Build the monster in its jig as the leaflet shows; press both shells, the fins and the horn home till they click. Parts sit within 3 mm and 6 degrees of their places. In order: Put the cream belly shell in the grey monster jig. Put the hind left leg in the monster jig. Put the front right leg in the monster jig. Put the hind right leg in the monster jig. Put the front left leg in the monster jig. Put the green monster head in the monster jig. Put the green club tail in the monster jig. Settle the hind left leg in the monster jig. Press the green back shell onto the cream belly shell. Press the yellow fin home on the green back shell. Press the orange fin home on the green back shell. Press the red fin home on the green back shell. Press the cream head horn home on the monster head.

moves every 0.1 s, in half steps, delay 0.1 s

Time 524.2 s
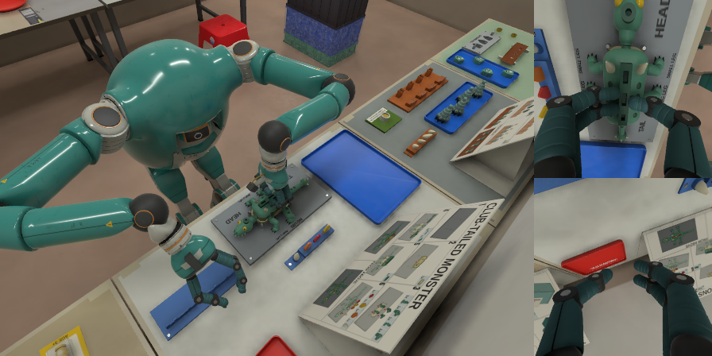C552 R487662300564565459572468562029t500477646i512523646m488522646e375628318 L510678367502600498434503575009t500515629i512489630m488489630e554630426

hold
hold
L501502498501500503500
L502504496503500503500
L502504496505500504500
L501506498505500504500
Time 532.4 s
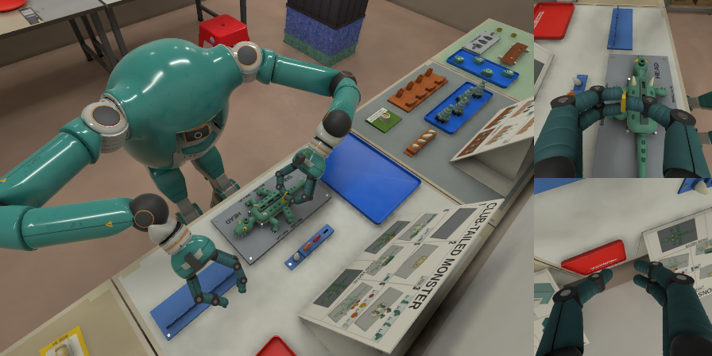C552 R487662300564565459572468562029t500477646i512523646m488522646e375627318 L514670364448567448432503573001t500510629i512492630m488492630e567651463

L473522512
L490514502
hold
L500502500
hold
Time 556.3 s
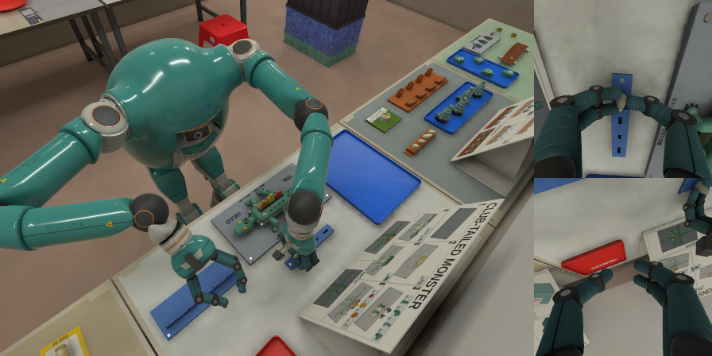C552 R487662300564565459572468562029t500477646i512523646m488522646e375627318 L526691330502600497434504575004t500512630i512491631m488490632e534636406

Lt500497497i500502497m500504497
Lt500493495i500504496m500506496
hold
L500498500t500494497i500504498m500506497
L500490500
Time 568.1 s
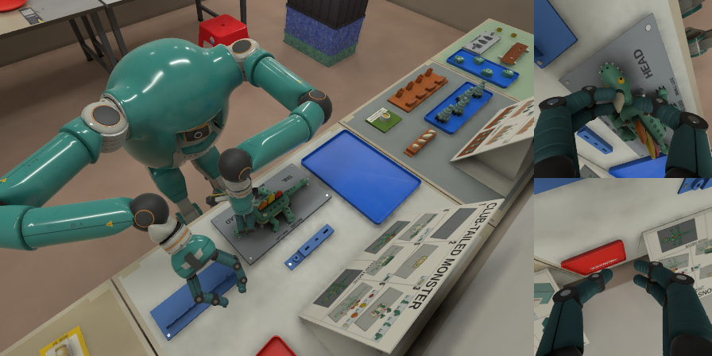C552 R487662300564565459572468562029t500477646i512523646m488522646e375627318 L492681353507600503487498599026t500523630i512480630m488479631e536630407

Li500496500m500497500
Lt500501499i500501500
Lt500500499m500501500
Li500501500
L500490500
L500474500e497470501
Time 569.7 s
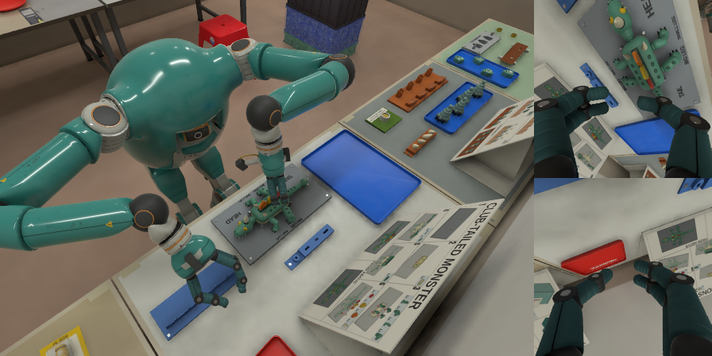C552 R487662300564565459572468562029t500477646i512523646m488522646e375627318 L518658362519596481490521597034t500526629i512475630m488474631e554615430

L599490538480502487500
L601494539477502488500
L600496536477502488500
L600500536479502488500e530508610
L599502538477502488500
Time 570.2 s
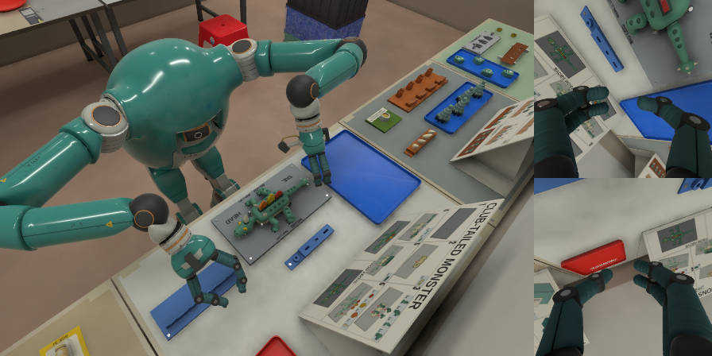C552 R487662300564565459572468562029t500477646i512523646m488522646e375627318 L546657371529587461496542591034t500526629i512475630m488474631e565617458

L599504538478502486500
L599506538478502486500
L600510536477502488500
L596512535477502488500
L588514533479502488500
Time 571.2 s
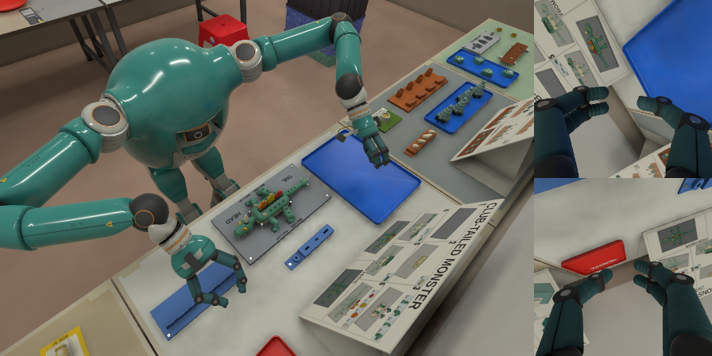C552 R487662300564565459572468562029t500477646i512523646m488522646e375627318 L585662386542564435509568573034t500526629i512475630m488474631e563621498

hold
hold
hold
hold
hold
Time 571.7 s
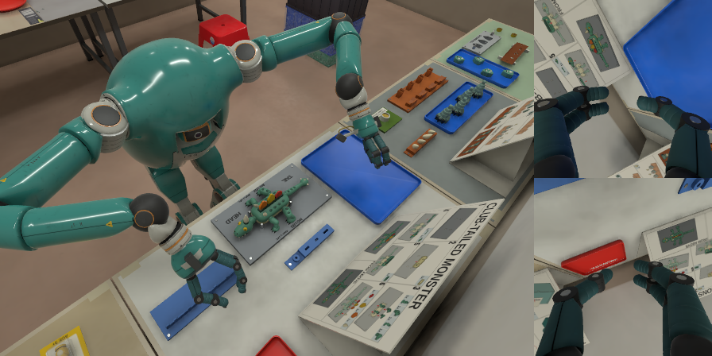C552 R487662300564565459572468562029t500477646i512523646m488522646e375627318 L585662386542564435509568573034t500526629i512475630m488474631e563621498

hold
hold
hold
hold
hold
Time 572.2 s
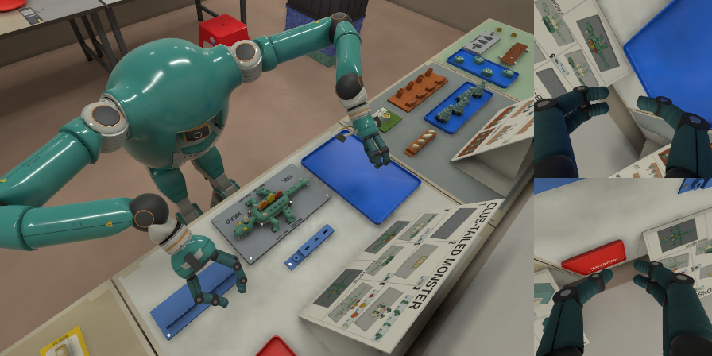C552 R487662300564565459572468562029t500477646i512523646m488522646e375627318 L585662386542564435509568573034t500526629i512475630m488474631e563621498

done
